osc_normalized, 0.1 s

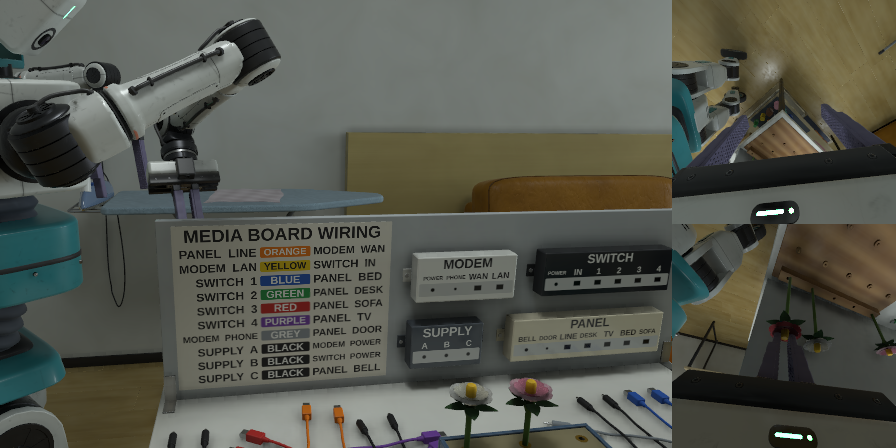R 299 -183 265, -25 -53 -81, 91 -42 0, 13. L 381 205 314, 5 -14 -99, 95 30 0, 128. Base. Camera -272 -1004 538, 74 63 -23, 65 -76 2

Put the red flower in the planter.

[0.054, 0.015, 0.075, 0.043, -0.017, 0.069, 1.00, 0.000, 0.000, 0.000, 0.000, 0.000, 0.000, -1.00, 0.000, 0.000, 0.000]
